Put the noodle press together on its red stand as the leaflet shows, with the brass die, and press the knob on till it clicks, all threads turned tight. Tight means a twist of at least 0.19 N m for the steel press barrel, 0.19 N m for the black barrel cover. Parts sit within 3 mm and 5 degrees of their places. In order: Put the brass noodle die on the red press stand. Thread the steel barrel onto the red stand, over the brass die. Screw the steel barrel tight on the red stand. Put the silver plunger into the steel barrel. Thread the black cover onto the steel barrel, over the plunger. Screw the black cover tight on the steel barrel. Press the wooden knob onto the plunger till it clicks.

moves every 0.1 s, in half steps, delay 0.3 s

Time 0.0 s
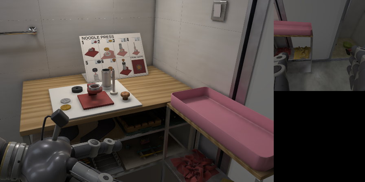C525 R494583331591534523526495404152t500408676i530590678m500590678r470590678e380477335

hold
B503500500
B510500500
B519500500
B529500500
B538500500
B546500500
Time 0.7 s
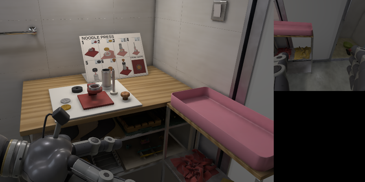C525 R494583334591534523526495404152t500408676i530590678m500590678r470590678e380477336

B553500500
B558500499
B562500499
B565500500
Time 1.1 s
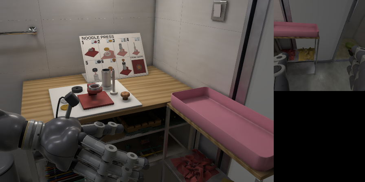C525 R494583352591534523526495404152t500408676i530590678m500590678r470590678e380477353

B566500500
B566500500
B564500500
B561500500
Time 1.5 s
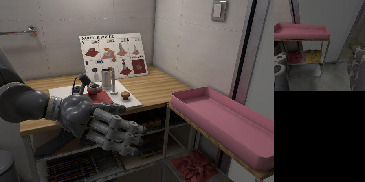C525 R494583380591534523526495404152t500408676i530590678m500590678r470590678e381477380

B556500499
B550500499
B544500500
B536500500
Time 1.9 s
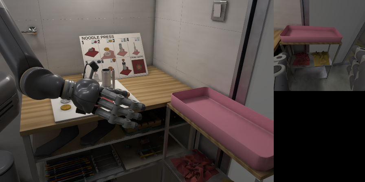C525 R495583412591534522526495403152t500408676i530590678m500590678r470590678e381477415

B527500500
B517500500
B508500500
hold
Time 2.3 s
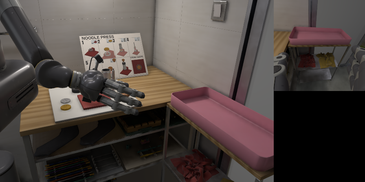C525 R495583427591534522525495403152t500408676i530590678m500590678r470590678e381477429

hold
hold
hold
hold
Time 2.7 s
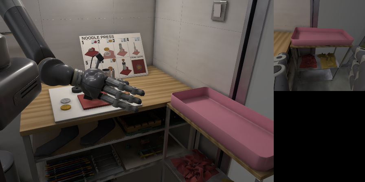C525 R495583430591534522525495403152t500408676i530590678m500590678r470590678e381477434

Ri500504498r500504498
Ri500515493r500515493
Ri500524487r500524487
Ri500527483r500527483
Ri500521485r500521485
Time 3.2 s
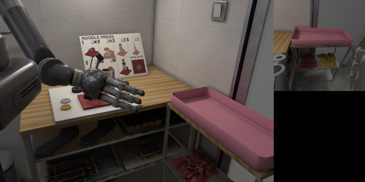C525 R495583430591534522525495403152t500408676i530591678m500590678r470591678e381477434

hold
hold
Ri500501499r500501499
Rt500503500m500498500
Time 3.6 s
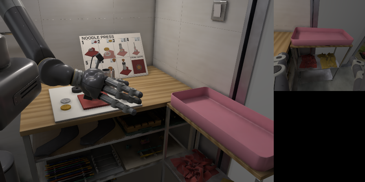C525 R495583430591534522525495403152t500407676i530622659m500590678r470622659e381477434

R497500502502502503500t500511500m500489500
R492500505506502506500t500512500m500488500
R482502509512506511500t500510499m500490499
R472504516516508518500t500508499m500490499
R466506522520512520500t500507500m500489500
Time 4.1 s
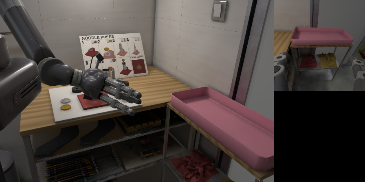C525 R494583430591534522525496403151t500412677i530624657m500586679r470624657e382476434

R462510522524514523500t500506500m500488500
R458512524524514527500t500507500m500488500
R460510526524516527500t500507500m500488500
R461510525523518525500t500508500m500488500
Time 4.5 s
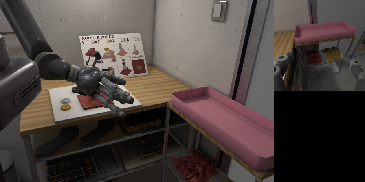C525 R488584434587544521517513402121t500425676i530625657m500569678r470625657e386464429

R460514523522520526500t500508499m500488500
R458514524522520526500t500509499m500488496
R461512525521520525500t500509500m500488491
R461512525521520525500t500510500m500487484
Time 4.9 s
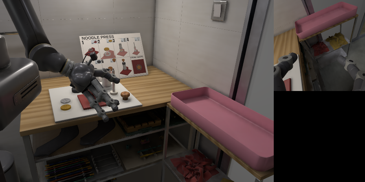C525 R479587439581555520502531405101t500431676i530625657m500556678r470625657e392455426

R461514525519522526500t500510500m500495492
R461514525519524526500t500510500m500496493
R461514525518524524500t500511493m500499496
R460516523516524525500t500512489
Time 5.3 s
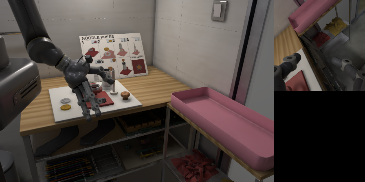C525 R470590444572567518479545413074t500441676i530625657m500539668r470625657e398448422

R458516524516526525500t500512485
R461514525515528524500t500511493i500499501m500494498r500499501
R461514525513528525500t500498501i500500499m500500501r500500499
R460516523512528523500t500499499i500500499m500501501r500500499
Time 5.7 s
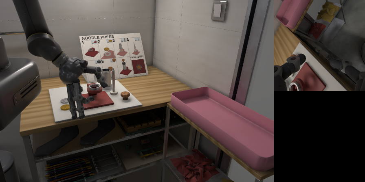C525 R460594450561578515452551429054t500457668i530625657m500535661r470625657e405444420

R462516522512528523500t500499496i500501499r500501499
R463514524512528523500t500501496m500501500
R461514525510530522500
R461516525508530523500t500500499
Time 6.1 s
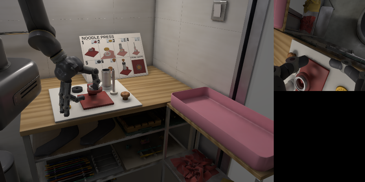C525 R450598456549586511429547448049t500462663i530624657m500534661r470624657e411444420

R463518524508530523500
R462518522507532522500
R462516522505532523500
R461516525504532521500
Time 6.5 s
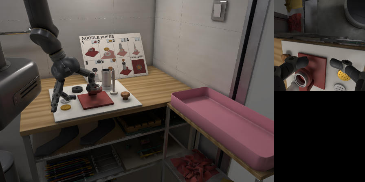C525 R442601461538592509414538467049t500463659i530625656m500535661r470625656e416444421

R463518524504532521500
R462518522502532522500
R462518522501532521500
R465520523500532519500
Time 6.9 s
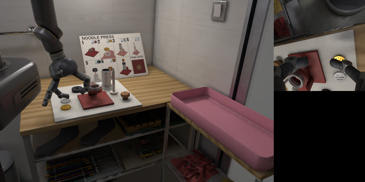C525 R432605467522597505403523496049t500463659i530625657m500535661r470625657e426448425

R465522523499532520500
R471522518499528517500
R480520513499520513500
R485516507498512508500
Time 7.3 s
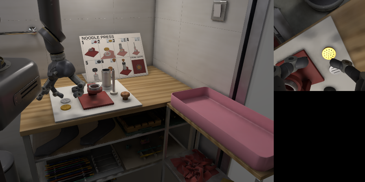C525 R423610472508600502403508521049t500463659i530625657m500535661r470625657e434454428

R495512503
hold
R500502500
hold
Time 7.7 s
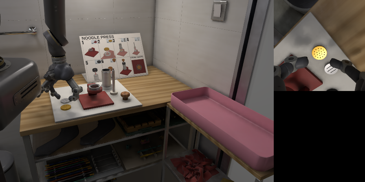C525 R419614475500600500406500535049t500463659i530625657m500535661r470625657e438459431

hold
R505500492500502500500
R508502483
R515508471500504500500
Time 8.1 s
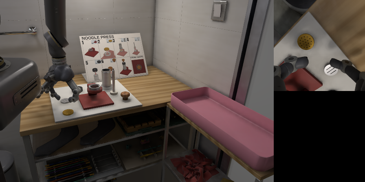C525 R419614475500600500406500534049t500463659i530625657m500535661r470625657e438459431

R521514463500506500500
R522520460501506502500
R520526464500504500500
R513526475500504500500
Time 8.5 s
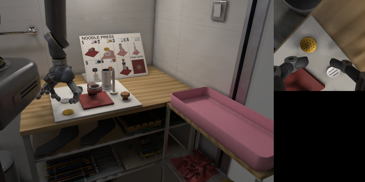C525 R421615471500600500407500536049t500463659i530625657m500535661r470625657e438458430

R506524487
R502516496
R502510499
hold
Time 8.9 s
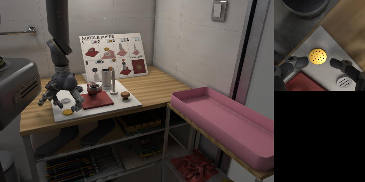C525 R425621463500600500408500540049t500463659i530625657m500535661r470625657e438460431

hold
hold
Rt500505499m500495499
hold
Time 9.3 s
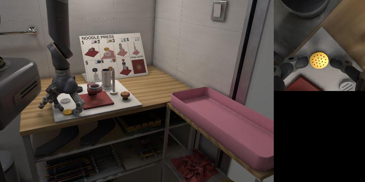C525 R425623463500600500408500540049t500463659i530625657m500535661r470625657e437461432

hold
Rt500503500m500495500
Rt500507500m500495500
Rt500501500m500499500
Rt500503499i500498502m500497498r500498502
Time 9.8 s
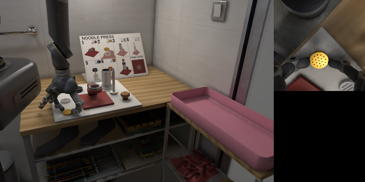C525 R425623463500600500408500540039t500467658i530625657m500529660r470625657e437461432

R498502501t500504498i500493506m500493497r500493506
Rt500506497i500493506m500492496r500493506
Ri500492506m500492497r500492506
Ri500492506r500492506
R500500500i500492506r500492506
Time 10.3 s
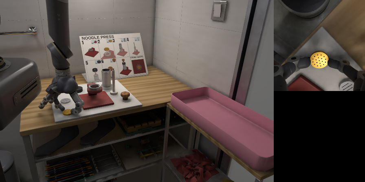C525 R425623463500600500408500540038t500468658i530623659m500529660r470623659e437461432

Ri500492505r500492505
R500498500i500492505r500492505
R500494500i500492505r500492505
R502490499i500492505r500492505
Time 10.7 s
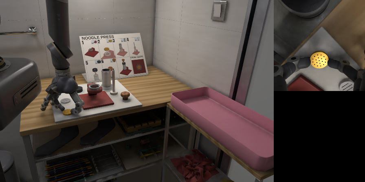C525 R425623463500600500408500540038t500468658i530612667m500529660r470613667e437461432

R503482501499498498500i500492504r500492505
R505468504499496498500i500495502r500492504
R511450514500492500500i500496501r500494503
R521436525500488500500i500496501r500496502
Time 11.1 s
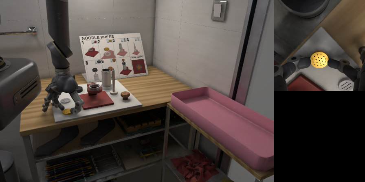C525 R425622463499600500408499540038t500468658i530603673m500529660r470606671e438460431

R534430538500484500500r500496502
R543430553498480501500
R553440564498478501500
R561450570500478500500
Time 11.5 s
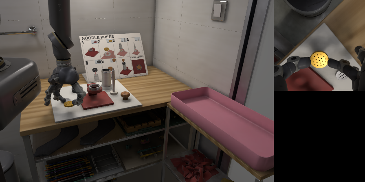C525 R428612466500600500406500534038t500468658i530596675m500529660r470598675e442453425

R561464570500480500500
R556478569500482500500
R548492557500484500500
R535502540500488500500
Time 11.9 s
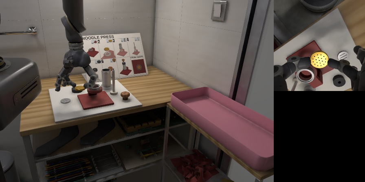C525 R441597481500600500401500516038t500468658i530594676m500529660r470595676e455453419

R520506523
R506508510502498499500
R501506502
R499502498
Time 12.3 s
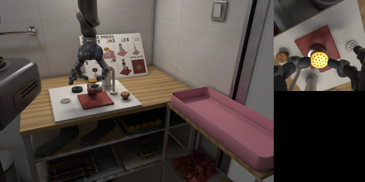C525 R450595492499600499400500506038t500468658i530594676m500529660r470595676e460458421

hold
hold
hold
R500504500
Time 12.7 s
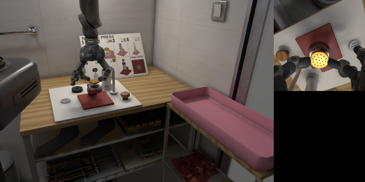C525 R451597493500600500400500505038t500468658i530594676m500529660r470595676e460459422

R500508500501500497500
R499512498
R499516498501500497500
R502516499501500497500
R502512499
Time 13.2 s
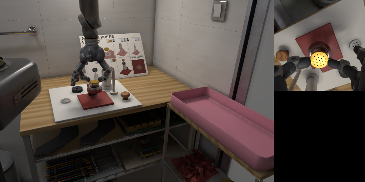C525 R451598493501600500400501505038t500468658i530594676m500529660r470595676e459460423

R500508500
R500504500
R500502500
hold
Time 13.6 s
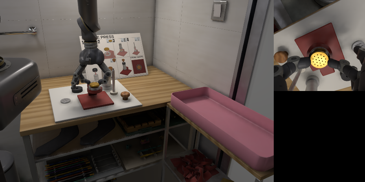C525 R451601493502600500400502505038t500468658i530594676m500529660r470595676e458461424

hold
hold
Rt500503499m500496499
Rt500499500m500499500
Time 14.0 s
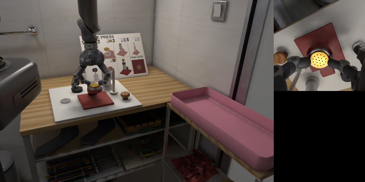C525 R451602493502600500400502505038t500468658i530594676m500529660r470595676e458462425

Rt500498500m500502500
Rt500497500m500503500
Rt500495501i500506498m500506501r500505497
Rt500493505i500518491m500508506r500517491
Ri500520489r500517490
Ri500518488r500516489
Ri500513490r500511492
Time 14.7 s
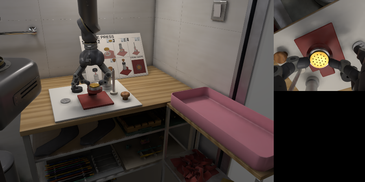C525 R451602493502600500400502505043t500466658i530596675m500532661r470596676e458462424

Ri500509492r500511491
Ri500506495r500507494
Rr500503497
R500496500t500499500r500505496
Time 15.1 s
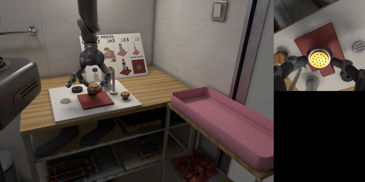C525 R451602493502600500400502505055t500460664i530620661m500539666r470619662e458462424

R500490500
R500480500
R500468500e505482485
R499464498
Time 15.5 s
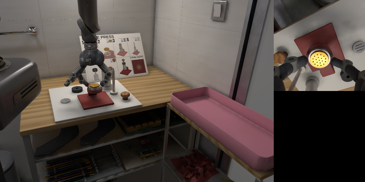C525 R451601493502600500400502505056t500460663i530624657m500539666r470622659e458461424

R502470499
R500480500
hold
hold
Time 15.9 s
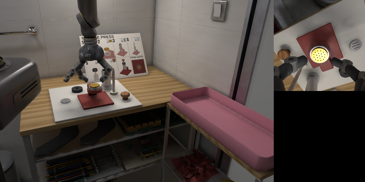C525 R451594493502600500400502505056t500459664i530624657m500539666r470625657e459457421

hold
Rt500498503m500502502
Rt500486510m500514509
Rt500467514m500532513
Rt500460511m500538510
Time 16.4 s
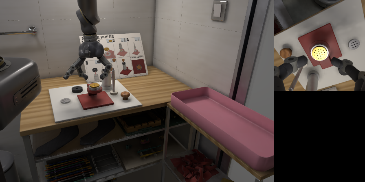C525 R451593493502600500400502505056t500459664i530624657m500539666r470625657e459457421

Rt500466504m500531503
Rm500521498
Rt500490498m500511498
Rt500494498m500505499
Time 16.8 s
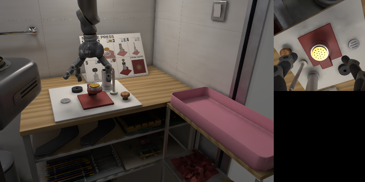C525 R451593493502600500400502505129t500424679i530624657m500576680r470625657e459457421

hold
R500496500t500506499m500490500
R500490500500498500500t500511499m500487500
R500480504500494500500t500510499m500489500
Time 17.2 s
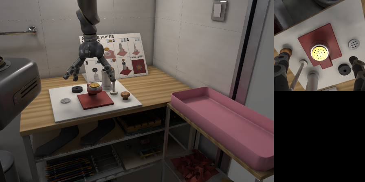C525 R451593493502600500400502505152t500409677i530624657m500591678r470625657e459457421

R501468509500490500500t500509499m500489499
R502458515500488500500t500508500m500488500
R503456524500486500500t500507500m500488500
R507460533498484501500t500507500m500488500
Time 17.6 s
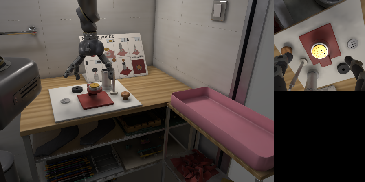C525 R451588494502600500400502501131t500421676i530624657m500575678r470625657e458455419

R510466541498484501500t500507500m500489500
R510476548500484500500t500508500m500495500
R507486552500486500500t500508499m500496500
R509494556500486500500t500509499
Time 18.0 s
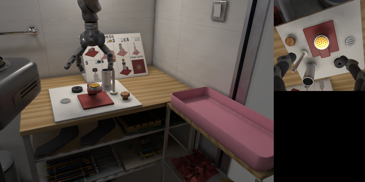C525 R452580499502600500401502490110t500428676i530624657m500561678r470625657e459454419

R511500557500484500500t500506500m500499500
R512504556501484502500t500500501i500499501m500493500r500498501
R509508556501484502500t500501500i500501500m500499500r500499500
R509514556500484500500t500504500r500501499
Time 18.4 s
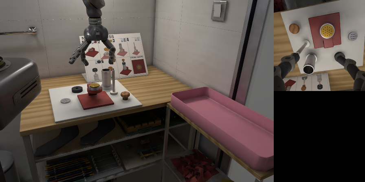C525 R455577511502600500402501478096t500437676i530624657m500557678r470625657e458460424

R509518556502484499500t500502500m500499500r500501499
R510520553502486499500t500504500i500498502m500494500r500498502
R510522548500486500500t500501500i500500499m500499500r500500501
R508524542500486500500t500502500m500503500
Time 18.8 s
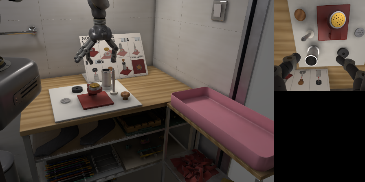C525 R457580524500600499406500466092t500439676i530625657m500555678r470625657e457472431

R505526535502490499500i500502498r500501499
R504520521503494501500i500503497
R504514510503496501500i500503497
R502506506502498499500i500505496
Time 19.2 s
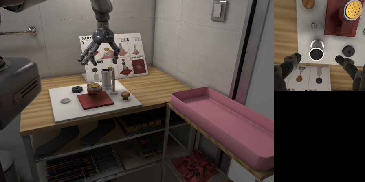C525 R459585534500600499410500456089t500441676i530620661m500554678r470624657e452488439

R499502503i500503497
hold
Ri500505496
Ri500505496
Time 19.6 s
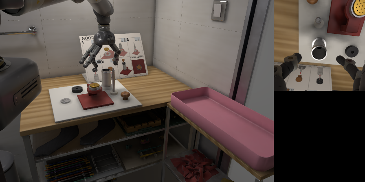C525 R459587537500600500411500454090t500441676i530621660m500555678r470624657e450494441

R500504500t500508500m500491500
R500508500t500511500m500488500
R500514500t500511500m500488500
R500522500t500510500m500495500
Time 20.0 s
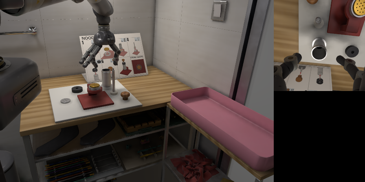C525 R460588536500600500411500454090t500442676i530623659m500555678r470624657e450494441

R500528500t500505500m500496500
R500530500t500500499m500499500
R500530500t500503499i500499501m500493499r500498502
R501526502t500502500i500500499m500499500r500501500
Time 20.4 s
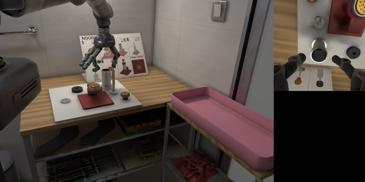C525 R460592536500600500411500454065t500455676i530624657m500543678r470624657e450497442

R501520502t500503500i500499500m500496500r500499501
R500516500t500501500i500501499m500502500r500500499
R500508500r500501499
Rm500502500r500505496
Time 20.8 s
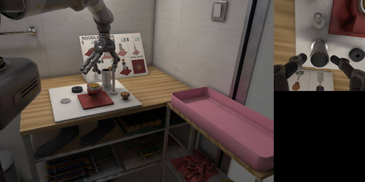C525 R460598537500600500411500454060t500456676i530623658m500539678r470625657e450500442

hold
Rr500502498
hold
Rt500505500m500495500
